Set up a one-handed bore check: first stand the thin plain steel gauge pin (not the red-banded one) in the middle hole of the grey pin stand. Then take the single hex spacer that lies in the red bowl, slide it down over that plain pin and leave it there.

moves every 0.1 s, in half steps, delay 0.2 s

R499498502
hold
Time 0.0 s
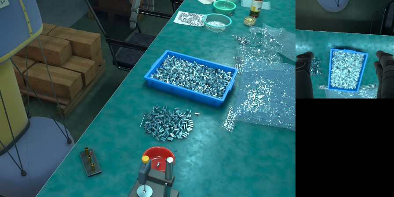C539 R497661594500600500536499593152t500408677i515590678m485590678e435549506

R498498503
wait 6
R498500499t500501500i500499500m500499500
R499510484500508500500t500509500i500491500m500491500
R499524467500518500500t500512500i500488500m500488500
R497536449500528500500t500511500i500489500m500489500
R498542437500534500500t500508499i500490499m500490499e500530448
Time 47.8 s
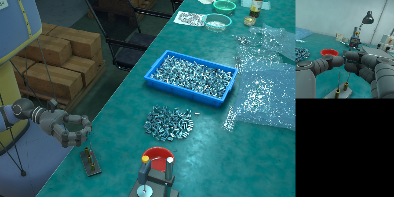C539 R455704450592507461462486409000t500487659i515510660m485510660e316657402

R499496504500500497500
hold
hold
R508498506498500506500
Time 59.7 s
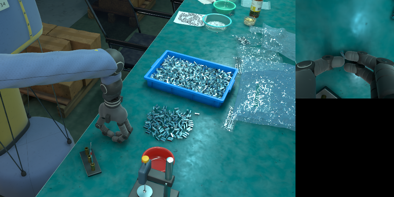C539 R474740483500600500593500464000t500488658i515509660m485509660e394617420

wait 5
Rt500498500i500502500m500502500
Rt500497500i500503500m500503500
Rt500495500i500505500m500506500
Rt500491500i500510500m500510500
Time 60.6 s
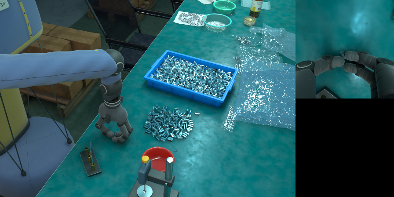C539 R474740483500600500593500464000t500487658i515510660m485510659e394617420

hold
hold
hold
hold
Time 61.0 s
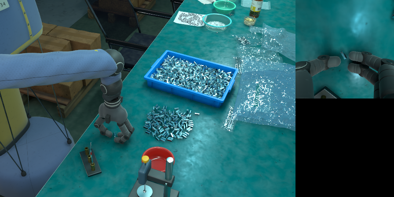C539 R474740483500600500593500464018t500478658i515519660m485519659e394617420

R500494503
R500486503
R499478502500494500500
R498476503500486500500
R498478506500478500500
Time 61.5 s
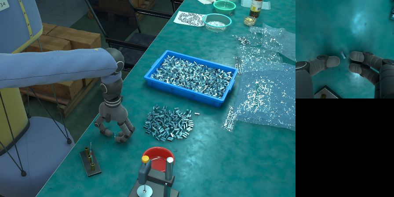C539 R474738483500600500593500464021t500477658i515521660m485520660e394617420

R499482509500470500500e505472506
R499484509500468500500e509458509
R500484510500468500500e511456512
R500484510500468500500
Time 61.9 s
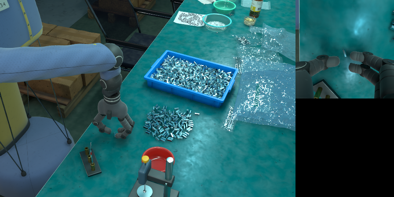C539 R474735484500600500598500482021t500477658i515521660m485520660e394613421

R499486509500466500500
R500484507500468500500
R499488509500474500500
R500490510500482500500
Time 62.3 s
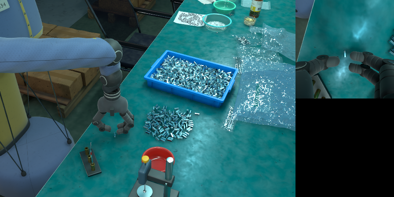C539 R474732485500600500600500506021t500477658i515521660m485520660e396606422

hold
R500496503500498500500
R499498502
hold
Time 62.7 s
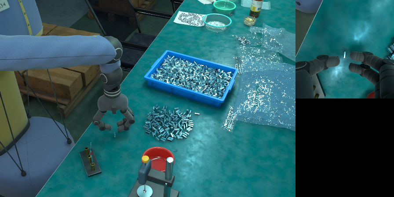C539 R474731486500600500599500517021t500477658i515521660m485520660e396604423

R499502502
R499508502500502500500
R499514502500504500500
R499518502500504500500
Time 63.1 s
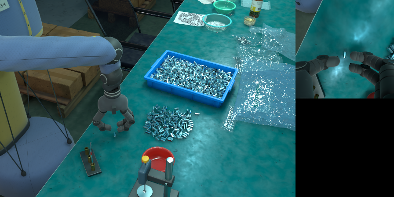C539 R474731486500600500599500517021t500477658i515521660m485520660e396605423

R500520503
R499522504500502500500e508512503
R499518502
R499514502
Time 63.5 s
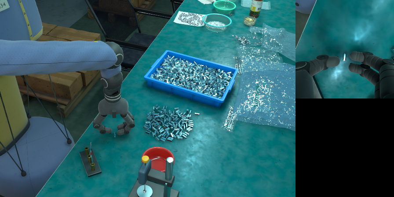C539 R474736486500600500599500515021t500477658i515521660m485520660e397608423

R499512502
R499508502
R499504502
hold
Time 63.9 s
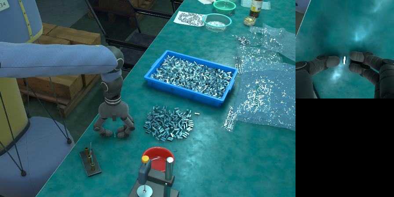C539 R474739486500600500599500514021t500477658i515521660m485520660e398609423

Rm500501501
Ri500501501
hold
Rt500505501i500496501m500496501
hold
Rt500505500i500495500m500495500
Rt500504500i500495500m500495500
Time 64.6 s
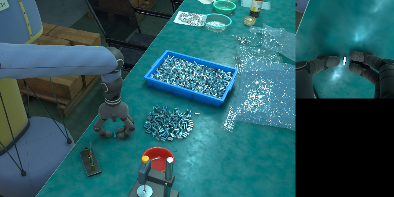C539 R474740486500600500599500514020t500478658i515520660m485520660e398610423

Rt500503500i500495500m500495500
R498500503t500503500i500495500m500495500
Rt500504500i500495500m500495500
Rt500504500i500495500m500495500
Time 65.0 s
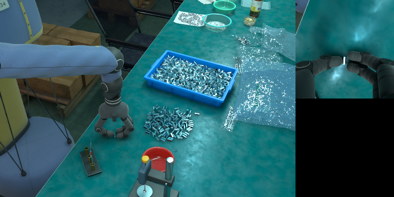C539 R474740486500600500599500514008t500484659i515515660m485515660e398610423

R499500502t500504500i500495500m500495500
Rt500499500i500499500m500499500
Rt500501499i500499499m500499499
Rt500502497i500498498m500499498
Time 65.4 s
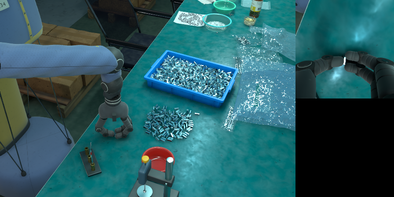C539 R474740486500600500599500514000t500487659i515510661m485510660e398610423

R499496502t500502498m500499499
R499488502t500503499m500498499
R499480502
R498478503
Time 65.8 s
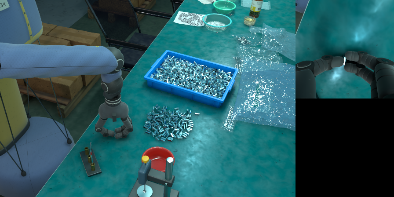C539 R474740486500600500599500514000t500487658i515510660m485510660e398610423

R499476504
R500474503
R500478503
hold
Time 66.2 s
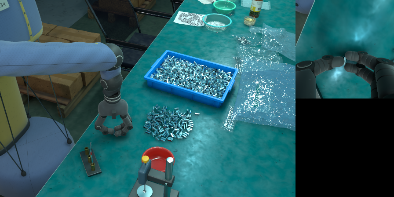C539 R474736486500600500599500514000t500488658i515510660m485510660e397608423

R499496502
hold
hold
R497484500502506497500t500501500
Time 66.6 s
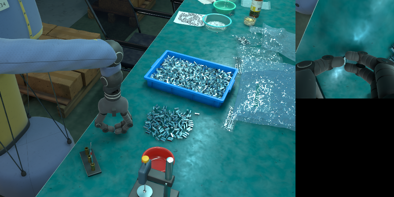C539 R474734486500600500599500514000t500488658i515510660m485510660e397607423

R496470499504512491500
R493464495509518484500i500498499e439496465
R492468494512522479500
R491472491516524477500t500501500m500498499
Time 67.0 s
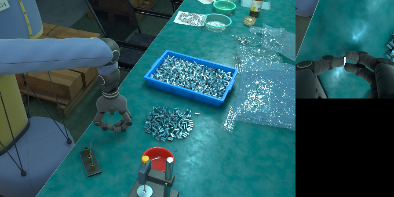C539 R474730486505600502600495508000t500488658i515510660m485510660e393606421

R490474490516524477500
R488476486514524476500t500501500
R488476486514526476500t500501500
R486478485514526476500t500501500
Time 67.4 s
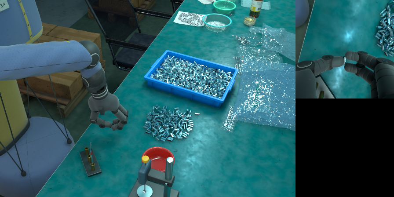C539 R473724484522597510597479489000t500487658i515510660m485510660e376608411

R487478484514526476500t500500499
R487478484516524474500t500500499e397528472
R486480485517524475500
R486480485516526477500
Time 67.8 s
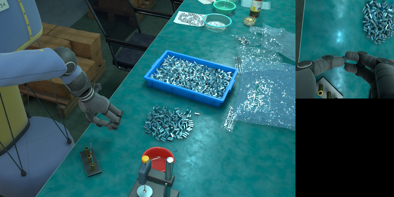C539 R471720480540590514589466469000t500487658i515510660m485510660e356614404

R485482482514526476500
R485482482514524476500
R485482482516526474500
R487482484516526474500
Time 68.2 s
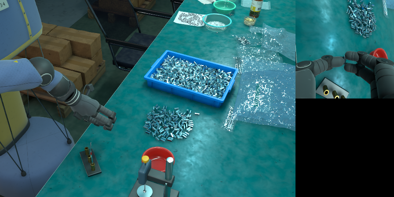C539 R468716476557581515574456449000t500487658i515510660m485509660e337619399

R484482484514524476500
R485482482514524476500
R487484484516526474500
R487484484514526473500
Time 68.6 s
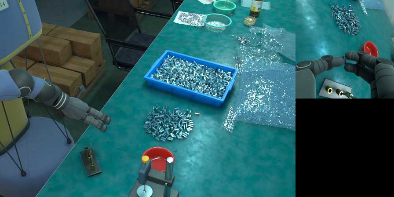C539 R466712471572568511555452432000t500487658i515509660m485509660e320625398

R484484484513526475500
R485482482514526476500
R487484484516524474500
R489484485514524473500
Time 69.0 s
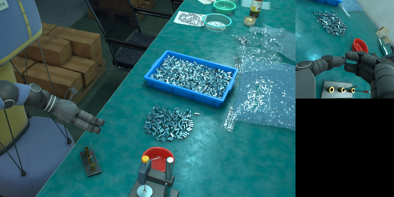C539 R463709467584554502532453418000t500487658i515509660m485509660e307630399

R488486482513526475500e488520504
R488484482513526475500t500501500
R490484483514526473500
R488486482514526473500
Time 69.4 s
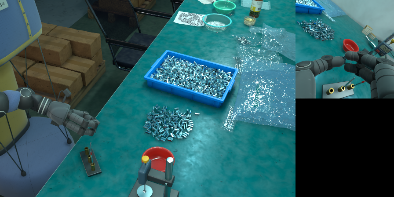C539 R461705462591539491509459409000t500487658i515509660m485509660e301634399

R489488480513526475500
R491488481513528475500
R491490481513528475500
R494494481512526476500
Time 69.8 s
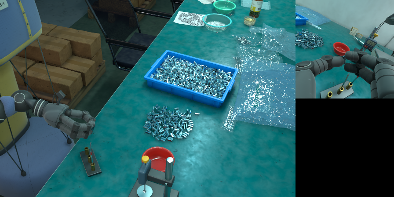C539 R459702457594525478486470406000t500487658i515509660m485509660e304640400

R497498480509524480500e561558506
R501508484507518483500e555552509
R505518489504512488500e543542508
R505514496500508493500
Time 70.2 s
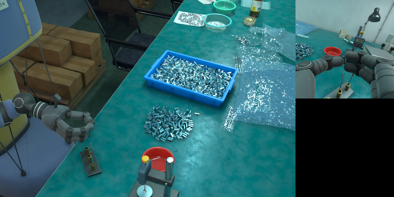C539 R457702452592515464467482407000t500487658i515509660m485509660e314651401

hold
hold
hold
hold
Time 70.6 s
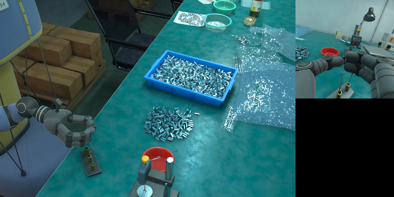C539 R458704451591512460462485409000t500487658i515509660m485509660e320657402

hold
R497506505498500503500
R494514505497500505500
R494516505
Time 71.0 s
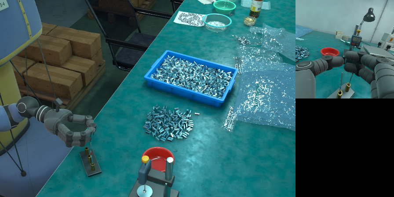C539 R458704451591512460462485409000t500487658i515509660m485509660e321657402

R495514504499500502500
R498510503
R499508502e487504501
R499506502e482508502
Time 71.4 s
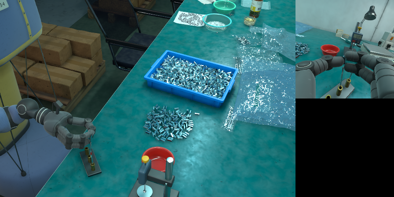C539 R457708451591513460462482409000t500487658i515509660m485509660e321659402

R498504503e482508502
R498502503
hold
hold
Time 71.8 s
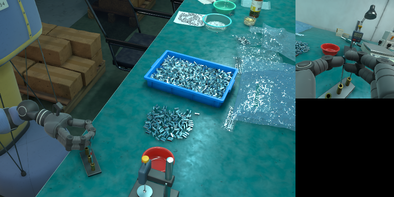C539 R457710451591513460462482409000t500487658i515509660m485509660e319661403

hold
R499496504498498499500
R499498504
R499500502
R502500501499500502500
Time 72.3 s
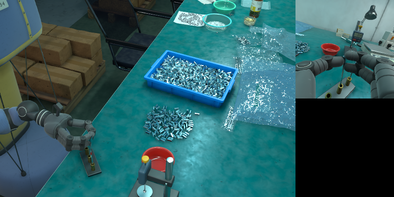C539 R457710451591513461463482409000t500487658i515509660m485509660e319661403

hold
R500498503
R500498503
R502498501
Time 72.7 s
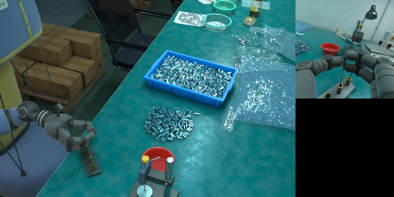C539 R457711451591513461463481409000t500487658i515509660m485509660e319661403

hold
R499498502
R498500503
hold
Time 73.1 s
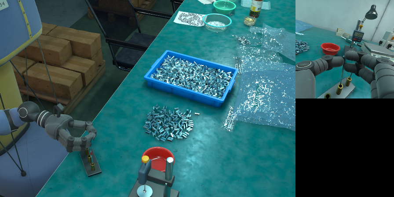C539 R458711451591513461463481409000t500487658i515509660m485509660e319661403

hold
hold
hold
R499496502
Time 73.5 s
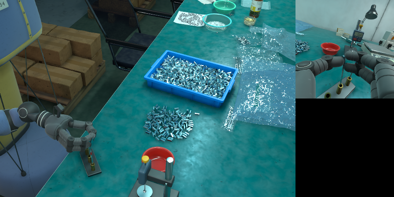C539 R458711451591513461463481409000t500487658i515510660m485509660e319661403

R499494502
R499494504
R499492504
R498494503
hold
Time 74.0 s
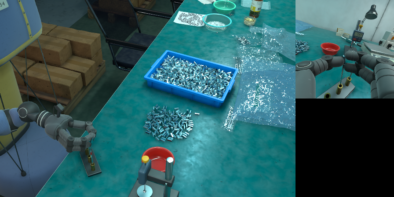C539 R458711451591513461463481409000t500487658i515509660m485510660e319661403

R497496505
hold
hold
R499498502
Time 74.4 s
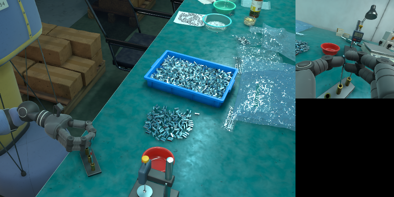C539 R457711451591513461463481409000t500487658i515509660m485510660e318661403

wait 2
R499498504
R499500504
R499500502
R499500502
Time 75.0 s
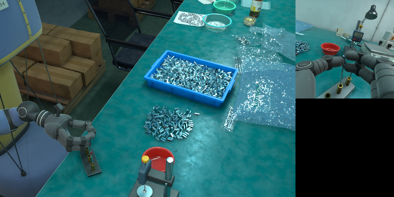C539 R457711451591513461463481409000t500487658i515509660m485510660e318661403

hold
hold
hold
hold
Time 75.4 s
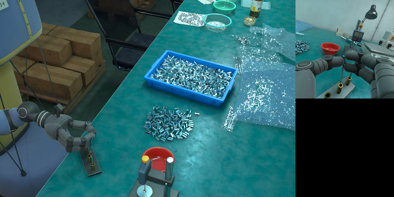C539 R457711451591513461463481409000t500487658i515510660m485509660e318661403

hold
R498498503
hold
R498498503
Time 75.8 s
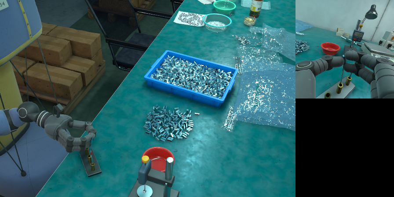C539 R457711451591513461463481409000t500487658i515509660m485509659e318661403

R498498503
hold
R498498503
hold
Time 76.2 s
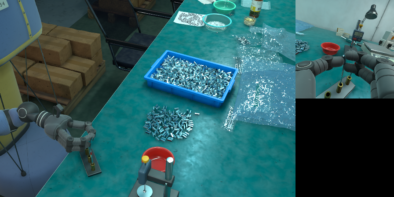C539 R457712451591513461463481409000t500487658i515509660m485509659e318662403

R499498502
hold
hold
hold
hold
